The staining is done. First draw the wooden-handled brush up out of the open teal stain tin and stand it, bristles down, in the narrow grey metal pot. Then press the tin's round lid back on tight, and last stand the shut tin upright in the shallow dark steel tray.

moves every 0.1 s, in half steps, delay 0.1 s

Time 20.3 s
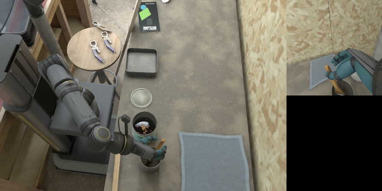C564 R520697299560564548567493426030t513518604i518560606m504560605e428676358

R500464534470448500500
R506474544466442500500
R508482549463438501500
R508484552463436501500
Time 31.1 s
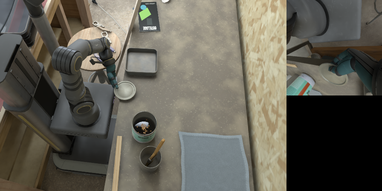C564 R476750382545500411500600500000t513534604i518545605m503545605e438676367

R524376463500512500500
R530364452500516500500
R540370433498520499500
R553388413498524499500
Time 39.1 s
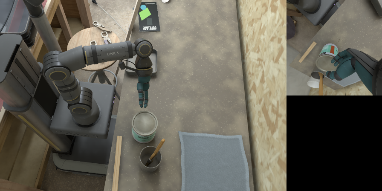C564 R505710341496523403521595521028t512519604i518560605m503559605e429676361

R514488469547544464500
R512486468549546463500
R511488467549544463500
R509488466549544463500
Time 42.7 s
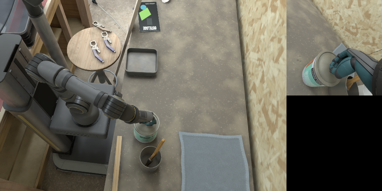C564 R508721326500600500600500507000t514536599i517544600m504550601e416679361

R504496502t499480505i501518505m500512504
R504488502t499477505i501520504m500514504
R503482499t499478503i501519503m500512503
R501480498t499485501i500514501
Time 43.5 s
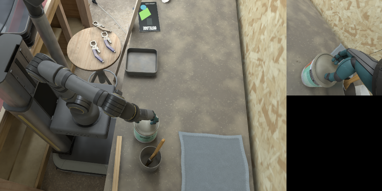C564 R509717327500600500600500507041t513512605i518567605m504565606e416679361

hold
hold
Rt500495501i500507500m500502500
Rt500480500i500523497m500515499
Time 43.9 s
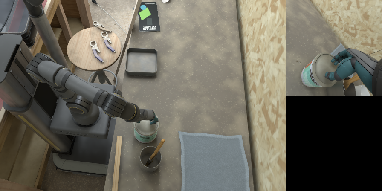C564 R509717327500600500600500507035t513515605i518563605m504563606e416679361

Rt499465493i500538489m500531494
Rt499462486i500536486m500538488
Rt500472484i500525487m500532486
Rt501485489
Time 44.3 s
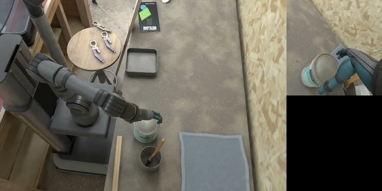C564 R509717327500600500600500507081t512479597i518602595m504598598e416679361

hold
Rm500503498
Rt500502502i500497502m500498502
R505512503501500498500t500509507i500491507m500492507
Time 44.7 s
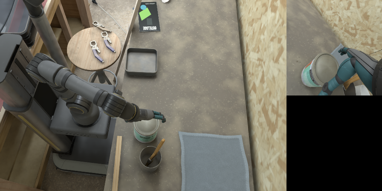C564 R509717327500600500600500507081t513469590i518610590m504610591e416679361

R509526505499500497500t500511509i500488509m500489509
R511536506t500510507i500490508m500490508
R512538504499500497500i500495504m500494504
R508526502t500502501i500497501m500498500
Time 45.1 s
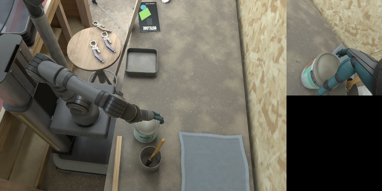C564 R510721327501600500600499507081t513480598i518598599m504599600e415679361

R504516500501500498500t500506502i499490503m500494501
Ri499491503
Rt501510504i499490504m500493503
Rt501512504i500489504
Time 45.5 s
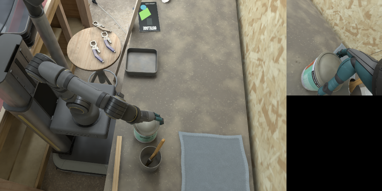C564 R511723328502600500600498507081t513480598i518596600m503596601e415679361

R500502500t501514505i500488505m500493503
R500498500t501516505i500487505m500492503
R502492501i499486505m500492502
R502488501t501517505i499485505
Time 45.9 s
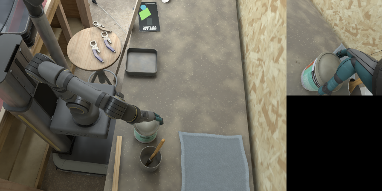C564 R510723328502600500600498507081t512481599i518596601m503596602e415679361

R503486499t501511503i499489503m501494501
R501488498t500507503i500493503m501496501
R501492498t500504501i500495502m501497501
Ri500502499m500502499
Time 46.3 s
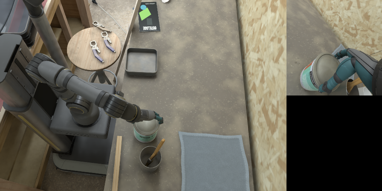C564 R510721328502600500600498507081t513485600i518590603m504593603e416679361

Ri500503498
Rt500499500i500504498m500503499
Rt500498500m500502499
R501498498t497498500i500503499m500502499
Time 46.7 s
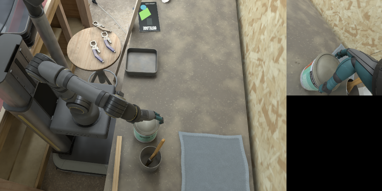C564 R510721328502600500600498507081t513485600i518592602m504595602e416679361

R501494498t501495498i500506497m500505497
R502492501496502500500t500492495i500509494m500508494
R503492504488504501500t501491494i500509493m500508494
R503496506478510504500t499494496i500506496
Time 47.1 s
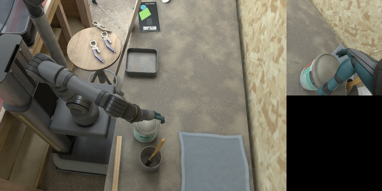C564 R510720328502600499600498507081t513478597i518600597m504601598e416679361

R504500509465514506500t500498498i500503498
R505504512452520509500m500501500
R506504514443524508500
R505504516438526510500
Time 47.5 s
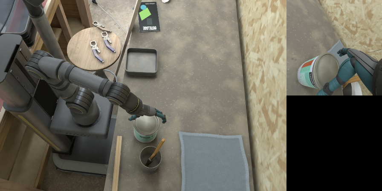C564 R511720328497598479600503498081t513474594i518605594m504605595e414680364

R507506517435526511500
R508506515435526511500
R508508515435526511500
R509508514435526511500
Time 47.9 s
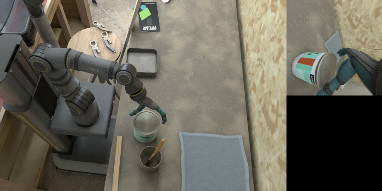C564 R511720330487586451598506484081t513474594i518605594m504605596e415681373

R509510514435526511500
R508514511437526512500e556496532
R509524509436526514500
R508538506439522517500
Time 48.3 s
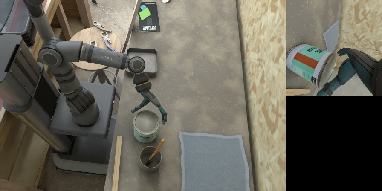C564 R512722331470559425594503465081t513474594i518605594m504605596e422680379

R508550502444518520500
R505550496455514517500
R501546489469508511500e580486427
R498532487483504507500e550494449
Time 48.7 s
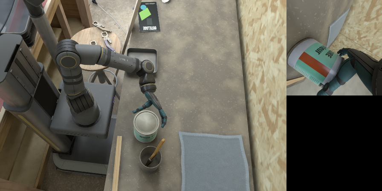C564 R512727331457532416589501455081t513474594i518605594m504605596e437678375

Re523498478
hold
hold
hold
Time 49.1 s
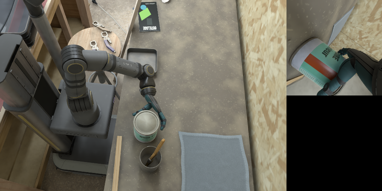C564 R511731330454524414588500453081t513474594i518605594m504605596e443677369

hold
R500502496t500503502i500497502m500497502e498502504
R500502491t500505504i500495504m500494504e494502506
Re494502506
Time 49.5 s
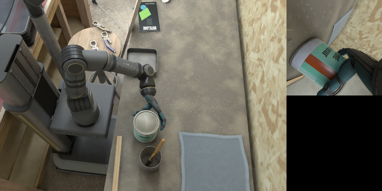C564 R511731330454524414588500453081t513475595i518603595m504604597e443677369

Rt500503502i500495504m500495504
R499498497t500501500i500494504m500495503
Rt500496497i500493504m500495503
Ri500492504m500494503
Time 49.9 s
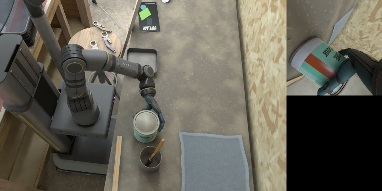C564 R511731329454524414588500453081t513479597i518597600m504597601e443677369

R501500498i500497502m500495503
Ri500499500m500495503
Rm500495502
Rm500494501
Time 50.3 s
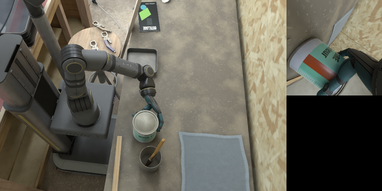C564 R511731329454524414588500453081t513475595i518594602m504591605e442677369

Ri500499500m500499500
Rt500515507i500485505m500494501
Rt501532511i499473506m500487501
Rt503547510i499464504m500481501
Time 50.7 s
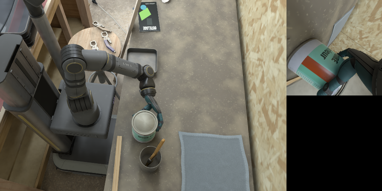C564 R511731329455524414588500453081t513478597i518588605m504588606e443677369

Rt503544507m500483500
Rt502546504i499470500m500481499
Rt500538496i500474493m500486497
Rt501534487i500471484m500474493
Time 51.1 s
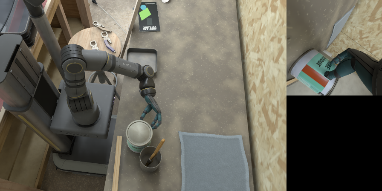C564 R511731329454524414588500453035t516516606i517558608m504570606e443677369

Rt502531482i500475484m500474493
Rt502521487i499482491m501477495
Rt504523484i499479489m501486496
Rt500489506i501507505m500508506
